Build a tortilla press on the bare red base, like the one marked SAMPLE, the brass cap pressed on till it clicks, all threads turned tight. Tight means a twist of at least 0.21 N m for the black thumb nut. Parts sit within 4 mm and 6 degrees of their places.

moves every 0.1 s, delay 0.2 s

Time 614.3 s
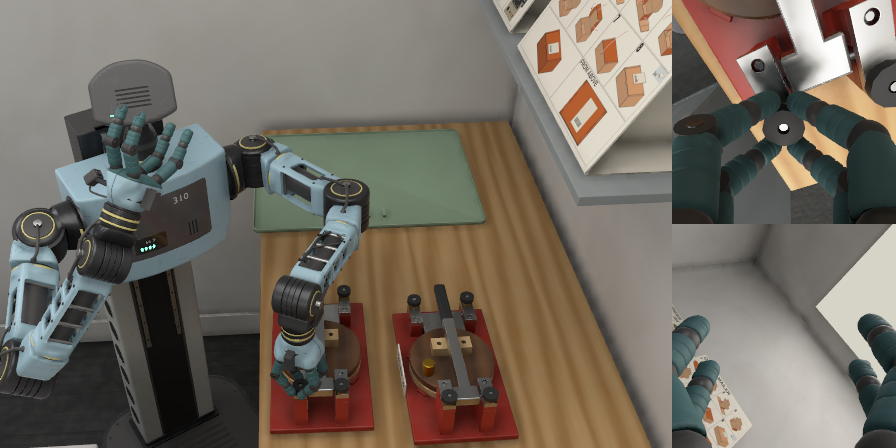C539 R432663515536425555458434437099t519442631i519558631m481558631r481442631e367765484 L485789495500600501583501444004t519509630i519490631m481491630r481510631e506741568

L500500502499573500500t500502501i500499500m500498501r500501500e500501499
L500500501499564500500t500505501i500496501m500495501r500504500
L500499501499523500500t500506501i500494501m500493501r500506500
L500499501500477500500t500505500i500495500
L500499502500444500500m500494500e499497499
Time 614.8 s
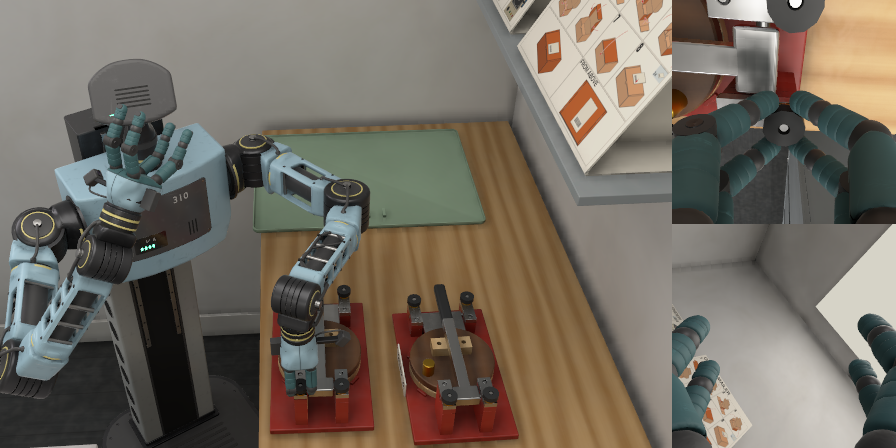C539 R432663515536424555458434437099t519442631i519558631m481558631r481442631e367765484 L485789495500600500505500400011t519514631i519487631m481488631r481513631e506742568

L500500502500431500500m500498500
L500499501500428499500
L500499501500428500500
L499500501500428500500e498500497
L499500501500427500500
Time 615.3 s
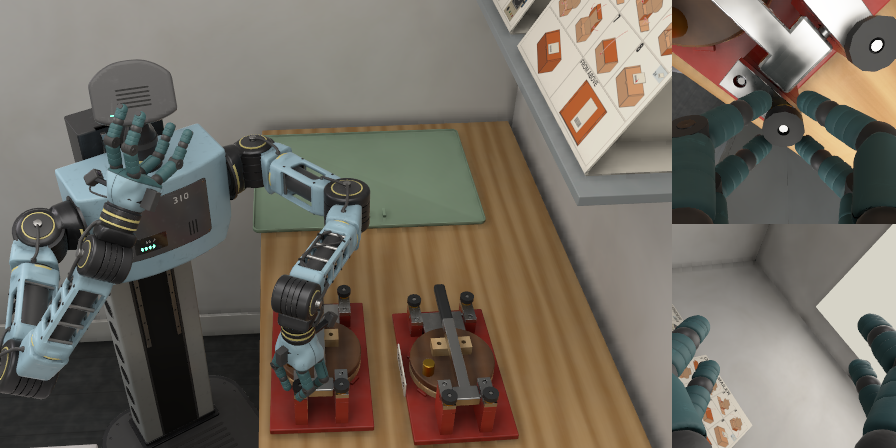C539 R432663515536425555458434437099t519442631i519558631m481558631r481442631e367765484 L485789495500600500585500447016t519516631i519484631m481483631r481516631e506742568

L500500501500427500500
L500499502500427500500e499497499
L500499502500428500500
L500499502500428500500
L500499501500428500500
